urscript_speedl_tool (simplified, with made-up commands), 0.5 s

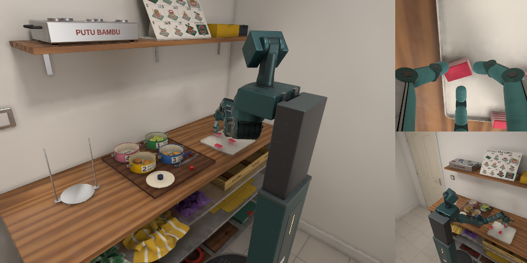R 178 704 1556, -1 99 10, 32 10 -94, 44, tips 0 -31 153, 26 15 152, -26 15 152. Base. Camera 760, 2 42 91, 100 -4 0

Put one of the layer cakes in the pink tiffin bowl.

speedl(in_tool([-0.001, 0.004, 0.047, 0.00, 0.00, 0.00]), a=5)
rq_move(179)
set_thumb([0.000, 0.000, 0.000])
set_index([0.000, 0.000, 0.000])
set_middle([0.000, 0.000, 0.000])
set_base([0.000, 0.000, 0.000])
